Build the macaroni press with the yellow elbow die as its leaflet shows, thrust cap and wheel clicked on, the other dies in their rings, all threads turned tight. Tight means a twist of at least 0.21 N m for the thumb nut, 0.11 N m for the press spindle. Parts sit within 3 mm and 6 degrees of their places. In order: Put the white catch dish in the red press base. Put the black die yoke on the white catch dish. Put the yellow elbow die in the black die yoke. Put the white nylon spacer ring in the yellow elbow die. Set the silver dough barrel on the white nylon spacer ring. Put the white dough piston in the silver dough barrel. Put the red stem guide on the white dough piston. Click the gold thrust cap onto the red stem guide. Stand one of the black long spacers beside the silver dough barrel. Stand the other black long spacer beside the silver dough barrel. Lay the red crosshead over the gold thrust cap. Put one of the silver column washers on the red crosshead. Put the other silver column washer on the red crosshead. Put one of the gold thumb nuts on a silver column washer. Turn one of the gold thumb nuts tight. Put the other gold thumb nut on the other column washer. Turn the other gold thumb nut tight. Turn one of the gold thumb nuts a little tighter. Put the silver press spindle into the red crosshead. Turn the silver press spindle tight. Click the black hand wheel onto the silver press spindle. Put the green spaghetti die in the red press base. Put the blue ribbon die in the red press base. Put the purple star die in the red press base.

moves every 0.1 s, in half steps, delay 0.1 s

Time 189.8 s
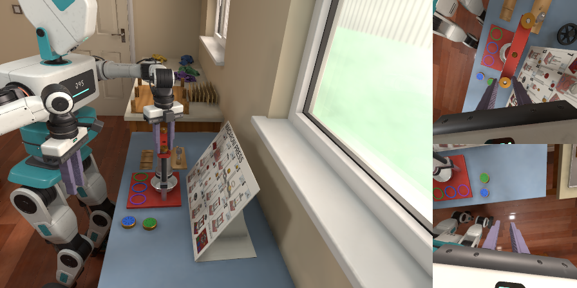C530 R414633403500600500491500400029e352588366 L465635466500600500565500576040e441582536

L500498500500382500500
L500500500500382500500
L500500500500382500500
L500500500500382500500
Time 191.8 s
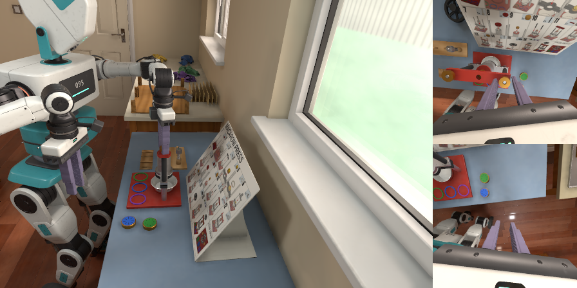C530 R414633403500600500491500400029e352587366 L465634466500600500560500420040e441580536

L500500500500382500500
L500500500500382500500
L500500500500390500500
L500500500500432500500
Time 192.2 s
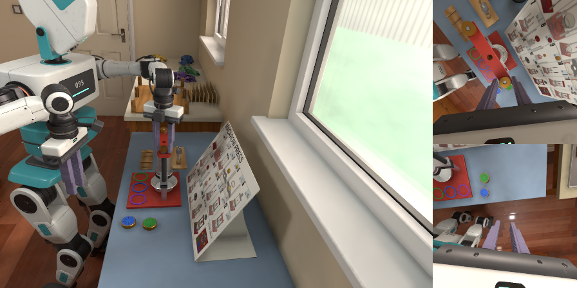C530 R414633403500600500491500400029e352587366 L465634466500600500600500494040e441579536

L500500500500476500500
hold
hold
L500500500500502500483
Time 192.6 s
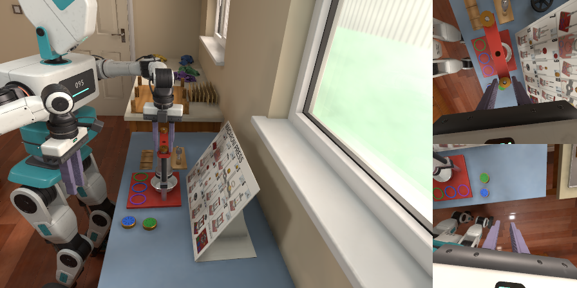C530 R414633403500600500491500400029e352587366 L465634466500600500600500505040e441579536

hold
hold
hold
L500500500500508500500
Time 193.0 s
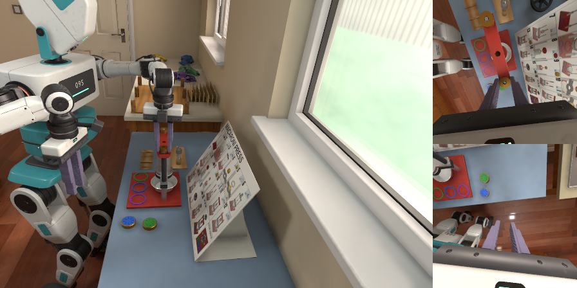C530 R414633403500600500491500400029e352587366 L465634466500600500600500505031e441579536

L501500502500550500500
L500500503500594500500
L500500503500614500500
L501500502500618500500
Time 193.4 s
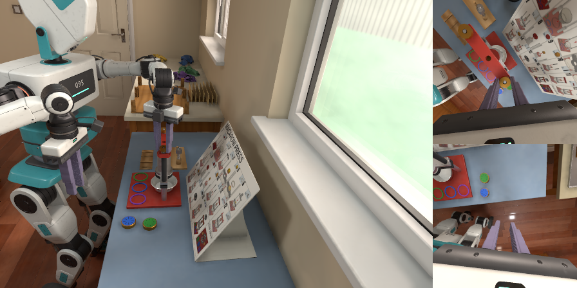C530 R414633403500600500491500400029e352587366 L465634466500600500585500448031e441579537

L501500502500618500500
L501500502500616500500
L501500502500618500500
L503500500500618500500
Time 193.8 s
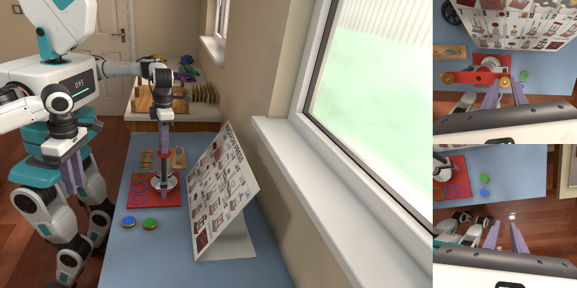C530 R414633403500600500491500400029e352587366 L465635467500600500513500401031e441580537

L503500500500618500500
L503500500500618500500
L503500500500618500500
L502500499500618500500
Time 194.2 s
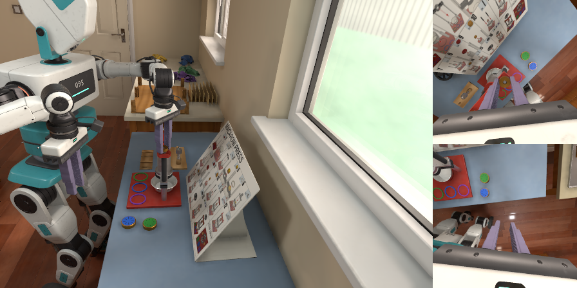C530 R414633403500600500491500400029e352587366 L465635467500600500430500428031e441581537

L502500499499618498500
L502500499499618498500
L502500499500618500500
L502500499500618500500
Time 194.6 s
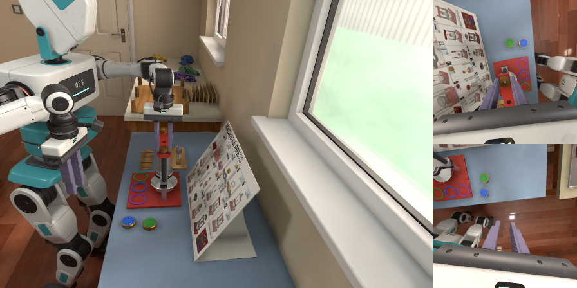C530 R414633403500600500491500400029e352587366 L465635467500600500400500510031e441581537

L500500497500618500500
L499500498500618500500
L499500498500618500500
L499500498500618500500
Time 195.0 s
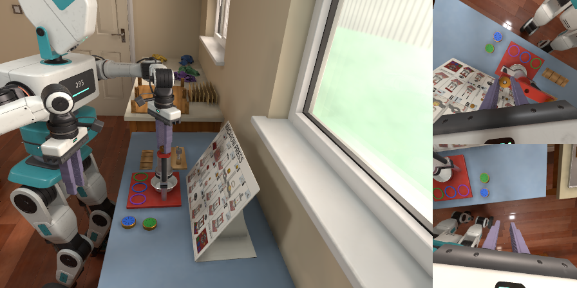C530 R414633403500600500491500400029e352587366 L465635467500600500446500584031e441581537

L499500498500618500500
L497500500500618500500
L497500500500618500500
L498500501500618500500
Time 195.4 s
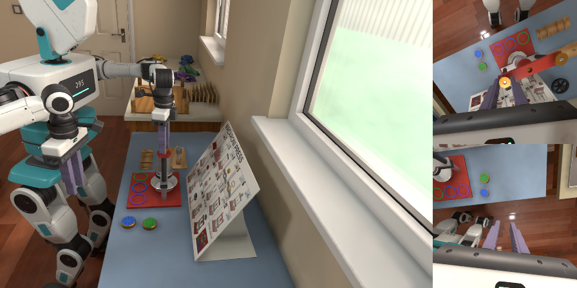C530 R414633403500600500491500400029e352587366 L465635466500600500531500595031e441582537

L498500501501618502500
L498500501501610502510
L498500501500570500509
hold
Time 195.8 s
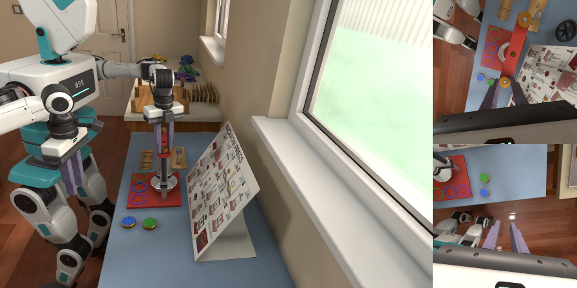C530 R414633403500600500491500400029e352587366 L465635466500600500588500548042e441582536

hold
L500500500500492500500
L500500500500450500500
L501500502500404500500
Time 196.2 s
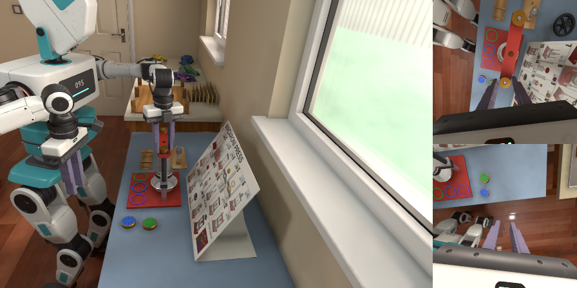C530 R414633403500600500491500400029e352587366 L465635467500600500580500561040e441582537

L501500502500386500500
L500500500500382500500
L500500500500382500500
L500500500498382501500
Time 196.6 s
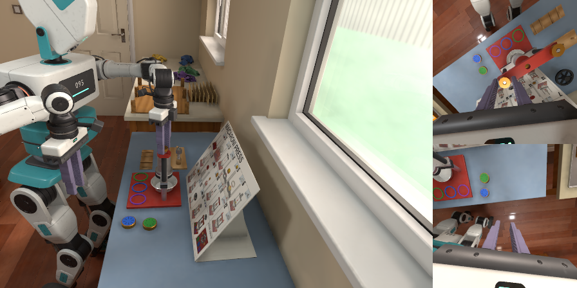C530 R414633403500600500491500400029e352587366 L465635467500600500504500600040e441581537

L500500500498382501500
L500500500500382500500e500506497
L499500498500382500500
L499500498500382500500
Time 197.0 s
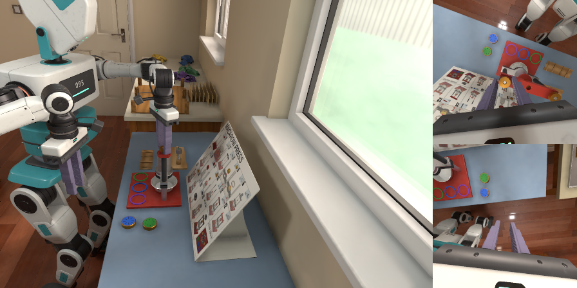C530 R414633403500600500491500400029e352587366 L465635467500600500424500565040e441582537

L500500500500382500500
L500500500500382500500
L501500502500382500500
L500500500500382500500
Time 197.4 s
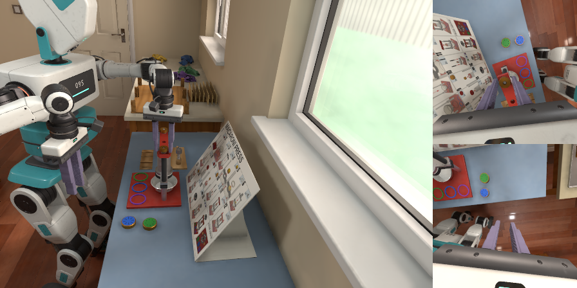C530 R414633403500600500491500400029e352587366 L465635467500600500402500481040e441581536

L500500500500382500500
L500500500500382500500
L500500500500382500500
L500500500500384500500
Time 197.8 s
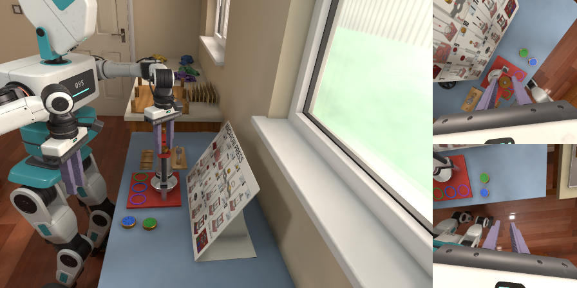C530 R414633403500600500491500400029e352587366 L465635467500600500454500411040e441581537

L500500500500384500500
L500500500500382500500
L500500500500382500500
L500500500500382500500
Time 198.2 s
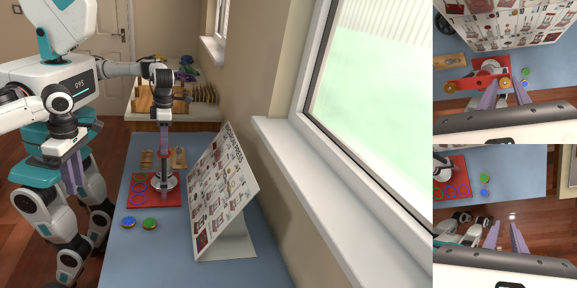C530 R414633403500600500491500400029e352587366 L465635467500600500540500408040e441580537

L500500500500382500500
L500500500500382500500
L500500500501382502500
L500500500501390502500
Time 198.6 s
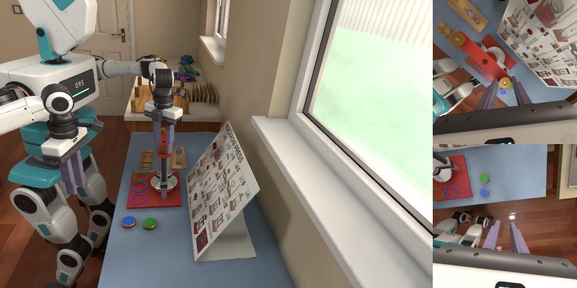C530 R414633403500600500491500400029e352587366 L465635467500600500597500475040e441579537

L500500500500432500500
L500500500500476500500
hold
hold
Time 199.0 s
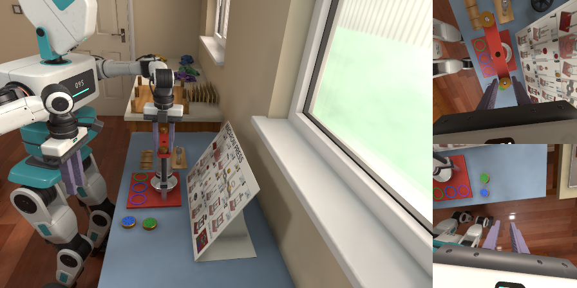C530 R414633403500600500491500400029e352587366 L465635467500600500600500505040e441578537

L500500500500502500483
hold
hold
hold
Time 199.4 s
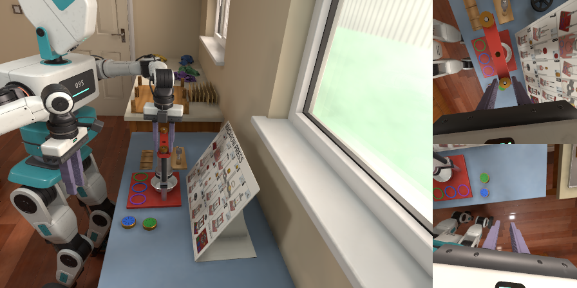C530 R414633403500600500491500400029e352587366 L465635467500600500600500505040e441578537

hold
hold
L500500500500508500500
L500500500500548500500
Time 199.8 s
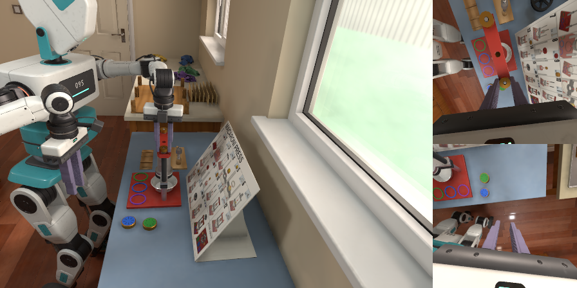C530 R414633403500600500491500400029e352587366 L465635467500600500600500502031e441578537

L500500500500594500500
L500500500500614500500
L500500500500618500500
L500500500500618500500
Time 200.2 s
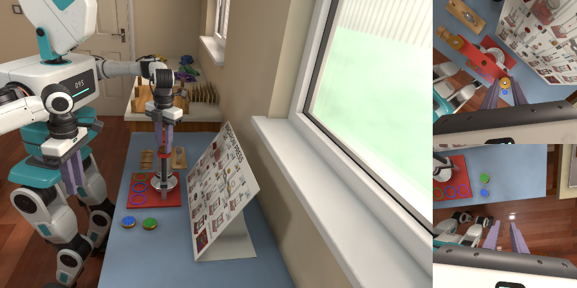C530 R414633403500600500491500400029e352587366 L465635467500600500572500430031e441579537

L500500500500618500500
L500500500500618500500
L500500500500618500500
L500500500500618500500
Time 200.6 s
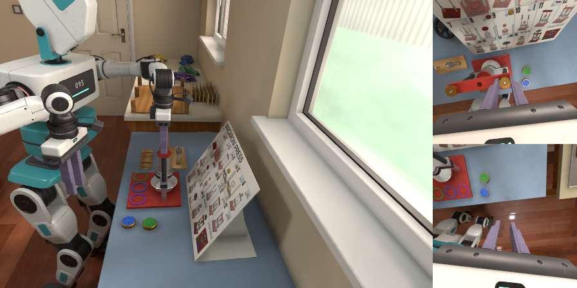C530 R414633403500600500491500400029e352587366 L465635467500600500491500400031e441580537

L500500500500618500500
L500500500500618500500
L500500500500618500500
L500500500500618500500
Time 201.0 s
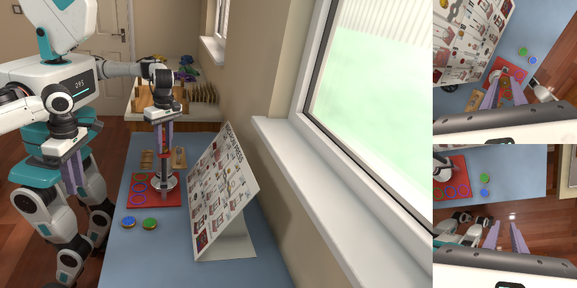C530 R414633403500600500491500400029e352587366 L465635467500600500416500445031e441580537

L500500500500618500500
L500500500500618500500
L500500500500618500500
L500500500500618500500
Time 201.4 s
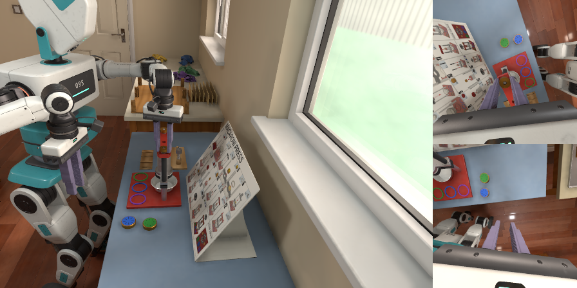C530 R414633403500600500491500400029e352587366 L465635467500600500405500532031e441581537

L500500500500618500500
L500500500500618500500
L500500500500618500500
L500500500500618500500
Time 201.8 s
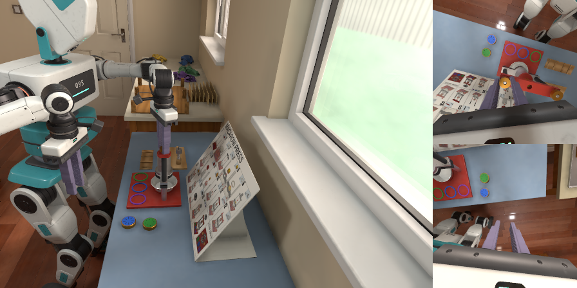C530 R414633403500600500491500400029e352587366 L465635467500600500465500594031e441581537

L500500500500618500500
L500500500500618500500
L500500500500618500500
L500500500500618500500
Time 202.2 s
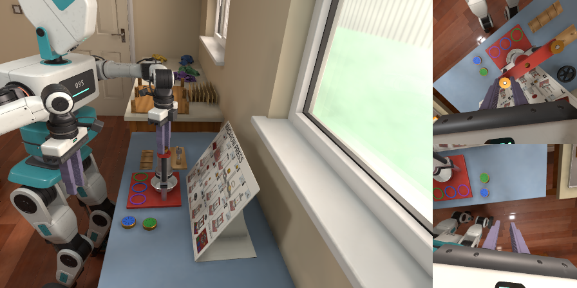C530 R414633403500600500491500400029e352587366 L465635467500600500552500585031e441582537

L500500500500610500510
L500500500500570500500
hold
hold
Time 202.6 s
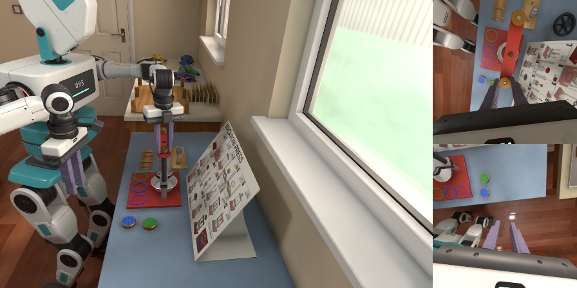C530 R414633403500600500491500400029e352587366 L465635467500600500588500547039e441582537

hold
hold
L500500500500492500500
L500500500500450500500
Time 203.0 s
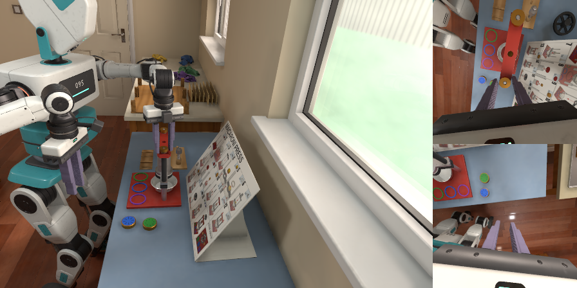C530 R414633403500600500491500400029e352587366 L465635467500600500587500549041e441582537

L500500500500406500500
L500500500500386500500
L500500500500382500500
L500500500500382500500
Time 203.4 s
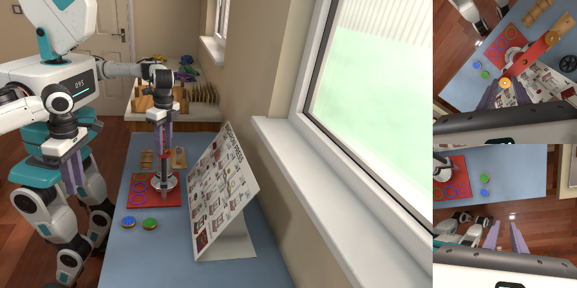C530 R414633403500600500491500400029e352587366 L465635467500600500526500597041e441581537

L500500500500382500500e500504497
L500500500500382500500
L500500500500382500500
L500500500500382500500
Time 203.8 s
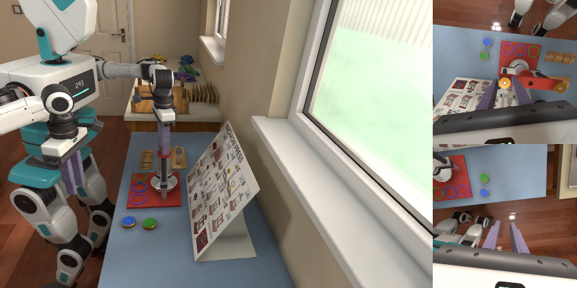C530 R414633403500600500491500400029e352588366 L465635467500600500440500580041e441582536

L500500500498382501500
L500500500500382500500
L500498500500382500500
L500498500500382500500
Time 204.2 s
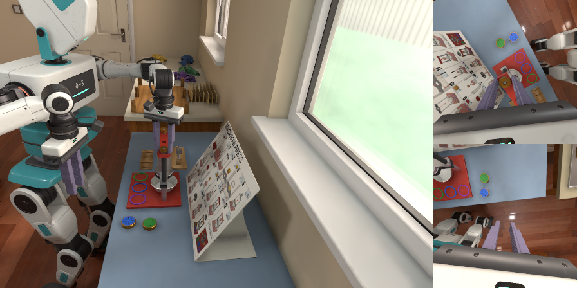C530 R414633403500600500491500400029e352588366 L465635467500600500400500503041e441581536

L500500500500382500500
L500502500500382500500
L500500500500384500500
L500500500500384500500
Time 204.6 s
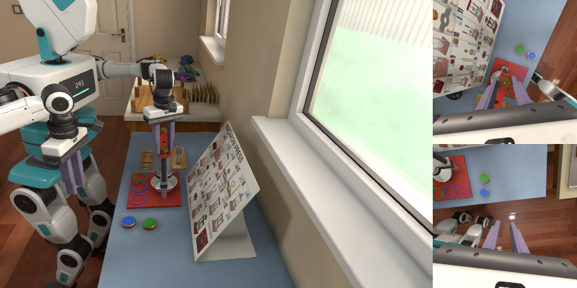C530 R414633403500600500491500400029e352588366 L465635467500600500435500424041e441580537

L500500500500382500500
L500500500500382500500e501504502
L500500500502382499500
L500500500500382500500
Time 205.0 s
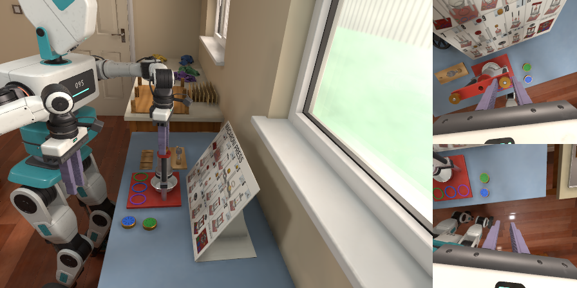C530 R414633403500600500491500400029e352587366 L465635467500600500519500402041e441581537

L500500500500382500500
L501500502500382500500
L500500500500382500500
L500500500500382500500
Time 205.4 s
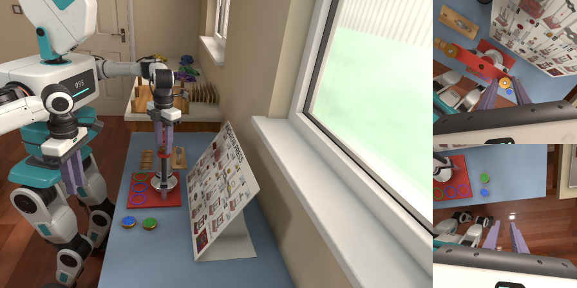C530 R414633403500600500491500400029e352587366 L465635467500600500589500454041e441580537

L500500500501390502500
L500500500501432502500
L500500500500476500500
hold
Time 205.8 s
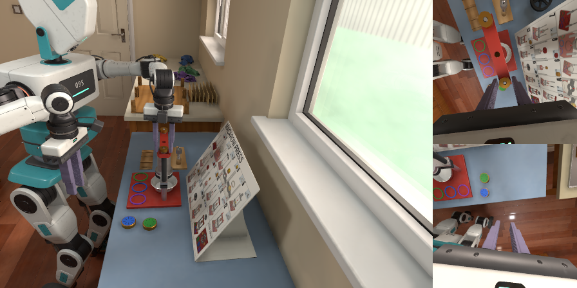C530 R414633403500600500491500400029e352587366 L465635467500600500600500505041e441579537

hold
L500500500500502500483
hold
hold
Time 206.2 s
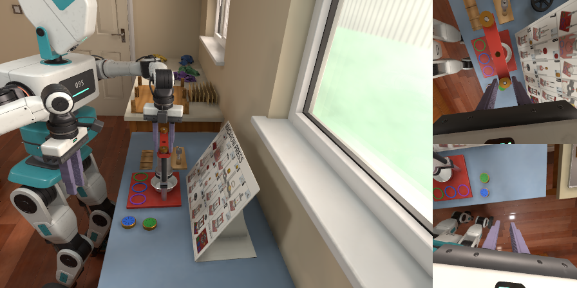C530 R414633403500600500491500400029e352587366 L465635467500600500600500505031e441579537

hold
L500500500500508500500
L500500500500550500500
L500500500500594500500
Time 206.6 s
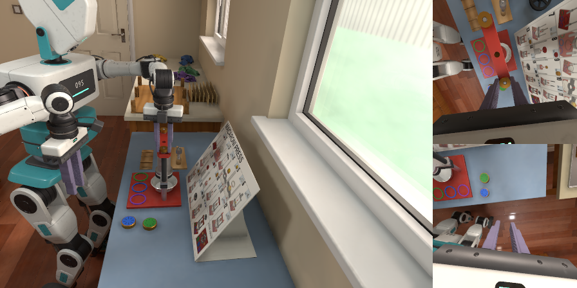C530 R414633403500600500491500400029e352587366 L465635467500600500599500488030e441579537

L500500500500614500500
L500500500500618500500
L500500500500618500500
L500500500500618500500
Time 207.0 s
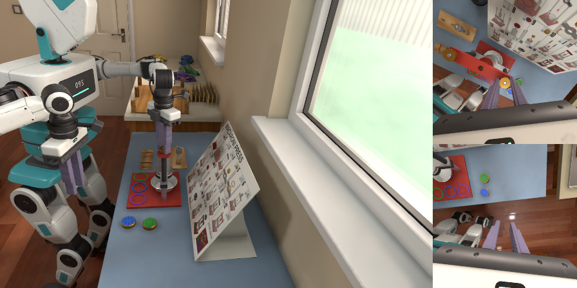C530 R414633403500600500491500400029e352587366 L465635467500600500554500416029e441580537

L500500500500618500500
L500500500500618500500
L500500500500618500500
L500500500500618500500
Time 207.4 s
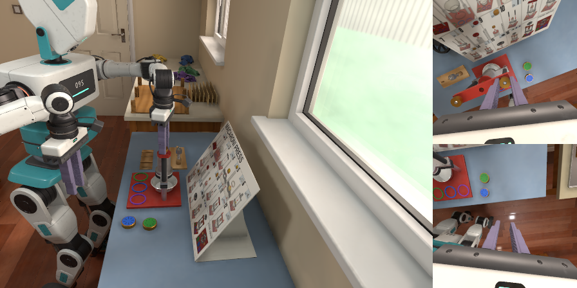C530 R414633403500600500491500400029e352587366 L465635467500600500468500405029e441581537

L500500500500618500500
L500500500500618500500
L500500500500618500500
L500500500500618500500
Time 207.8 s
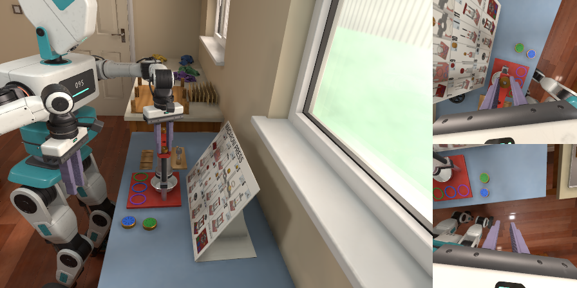C530 R414633403500600500491500400029e352587366 L465635466500600500406500466029e441581537

L500500500500618500500
L500500500500618500500
L500500500500618500500
L501500502500618500500
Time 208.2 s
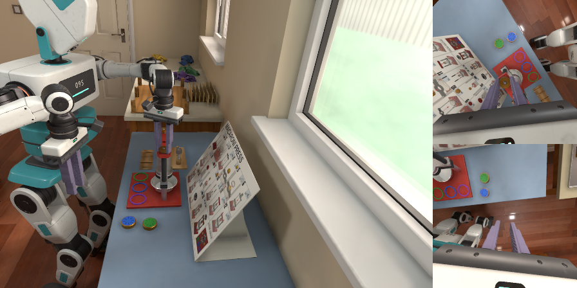C530 R414633403500600500491500400029e352587366 L465635466500600500415500552029e441581537

L501500502500618500500
L501500502500618500500
L500500500500618500500
L500500500500618500500
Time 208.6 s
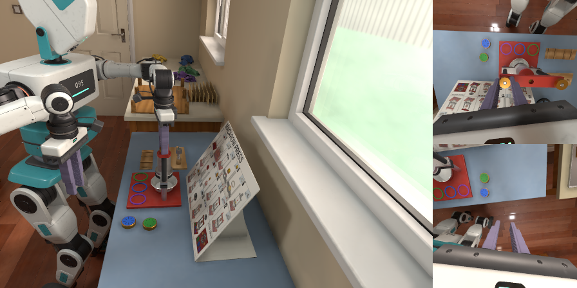C530 R414633403500600500491500400029e352587366 L465635467500600500488500599029e441582537

L500500500500618500500
L500500500500618500500
L500500500500618500500
L500500500500610500511
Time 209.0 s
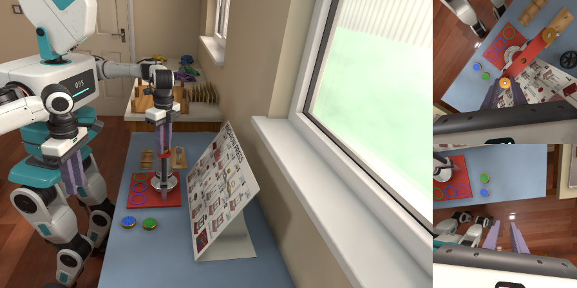C530 R414633403500600500491500400029e352587366 L465635467500600500570500572029e441582537

L500500500500568500500
L500500500500524500500
hold
hold
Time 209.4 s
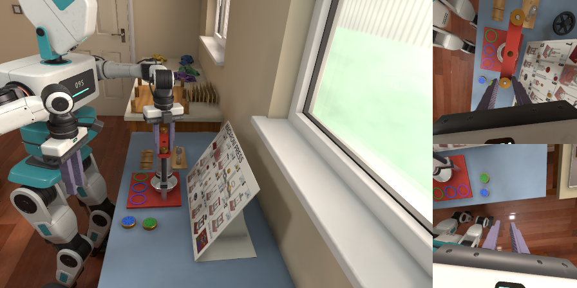C530 R414633403500600500491500400029e352587366 L465635467500600500588500547040e441582537

hold
L500500500500492500500
L500500500500454500500
L500500500500412500500
L500500500500394500500
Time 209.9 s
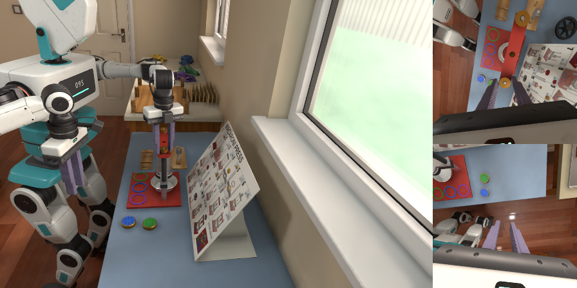C530 R414633403500600500491500400029e352587366 L465636467500600500574500567040e441582537

L500500500500392500500
L500500500500390500500
L500500500500390500500
L500500500500392500500e500504500
